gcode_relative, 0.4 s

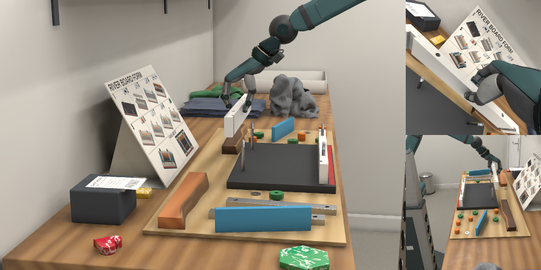R 56 -605 177, -2 0 -100, 0 -100 0, 15, tips 16 32 124, 21 62 125, 5 62 125. Base. Camera 1582 -436 462, -96 -17 -23, -17 99 -1

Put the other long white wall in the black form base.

G91 G1 X-4.1 Y19.3 Z-3.1 A-0.2 B0.4 C0.5 S0.2
